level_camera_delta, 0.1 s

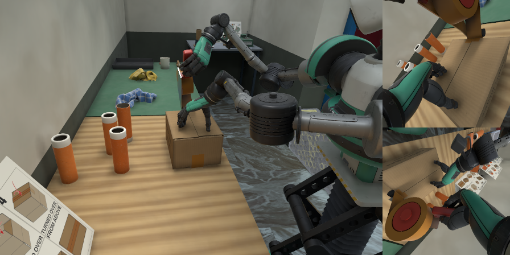R -8 271 986, -74 65 18, 14 42 -90, 17, tips 16 30 124, 21 60 125, 4 64 125, -12 57 120, -29 62 109. L 34 451 873, 0 100 0, 92 1 -39, 86, tips 15 3 125, 21 -99 125, 4 -97 124, -13 -100 122, -28 -99 105. Base. Camera 599, 2 47 88, 100 -4 0

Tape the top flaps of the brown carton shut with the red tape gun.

R508507474511497502485t515544476i499486495m500492497r501493497l499499500 L501506500500500499504t500502500i500500500m500498501r500500500l500498500 B500500500
